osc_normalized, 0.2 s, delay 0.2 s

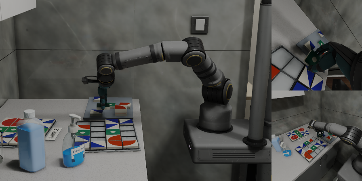R 518 37 988, 0 0 -100, 5 -100 0, 47, tips 13 9 105, 18 68 105, 3 69 105. Base. Camera 416 1590 1490, -2 -96 -27, -100 2 1

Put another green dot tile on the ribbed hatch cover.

[0.025, 0.268, -0.081, 0.009, -0.001, 0.014, 0.22, 0.000, 0.000, 0.000, 0.000, 0.000, 0.000, 0.000, 0.000, 0.000, 0.000, 0.000, 0.000]
